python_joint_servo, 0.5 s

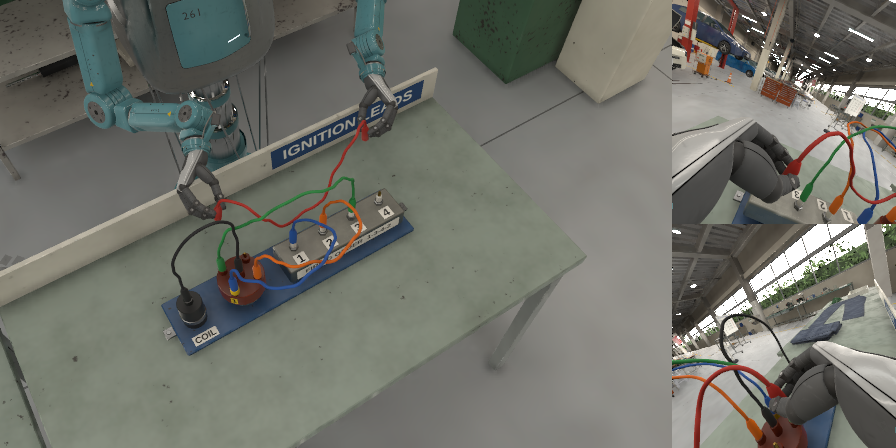R joints 15 14 -28 110 -42 -72 131, 557 -223 241, 90 19 -40, 23 -97 4, 11, tips 14 34 124, 21 60 125, 4 60 125. L joints 23 48 -37 108 17 -25 109, 546 184 242, 42 -81 -40, -89 -45 -3, 11, tips 14 -32 124, 20 -58 125, 4 -57 124. Torso joints 420. Base. Camera 1339 -439 1390, -45 30 -84, 54 84 2
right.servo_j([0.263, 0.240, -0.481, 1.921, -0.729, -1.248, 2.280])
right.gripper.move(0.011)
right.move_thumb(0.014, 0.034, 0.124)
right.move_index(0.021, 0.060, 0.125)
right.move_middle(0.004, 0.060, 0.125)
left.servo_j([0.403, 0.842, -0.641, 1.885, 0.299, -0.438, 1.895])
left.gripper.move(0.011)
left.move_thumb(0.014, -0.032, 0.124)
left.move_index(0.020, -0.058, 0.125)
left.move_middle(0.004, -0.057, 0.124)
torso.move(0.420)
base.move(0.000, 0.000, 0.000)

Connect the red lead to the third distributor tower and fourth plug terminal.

right.servo_j([0.298, 0.154, -0.587, 1.664, -1.006, -1.256, 2.653])
right.gripper.move(0.000)
right.move_thumb(0.016, 0.056, 0.115)
right.move_index(0.020, 0.045, 0.119)
right.move_middle(0.004, 0.053, 0.122)
left.servo_j([0.322, 0.639, -0.569, 1.673, 0.128, -0.252, 1.932])
left.gripper.move(0.000)
left.move_thumb(0.015, -0.055, 0.115)
left.move_index(0.019, -0.043, 0.119)
left.move_middle(0.005, -0.049, 0.121)
torso.move(0.421)
